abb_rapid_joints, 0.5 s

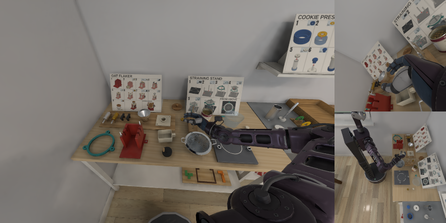R joints 44 89 -82 117 -78 -26 -107, 465 -285 1024, 55 83 -5, 80 -55 -25, 32, tips 13 17 105, 20 61 105, 5 61 105, -8 34 56, -18 33 51. Torso joints 710. Base. Head -23 42. Camera 127 -36 1438, 68 -29 -67, -39 -92 0
MoveAbsJ [43.9,89.1,-82.3,116.8,-77.7,-25.8,-107.4], vmax, fine, tool0;
g_MoveTo 31.6;
Set_thumb [12.5,17.1,104.5];
Set_index [19.8,61.5,104.9];
Set_middle [5.2,61.2,104.8];
Set_ring [-8.4,33.7,56.1];
Set_little [-18.1,33.1,50.5];
Set_torso [709.7];
Set_base [0.0,0.0,0.0];
Set_head [-23.1,42.0];

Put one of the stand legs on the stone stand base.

MoveAbsJ [37.5,92.7,-85.9,106.2,-72.2,-38.3,-117.7], vmax, fine, tool0;
g_MoveTo 31.8;
Set_thumb [12.7,17.0,103.9];
Set_index [19.8,61.6,105.0];
Set_middle [5.2,61.4,104.9];
Set_little [-17.9,33.1,50.6];
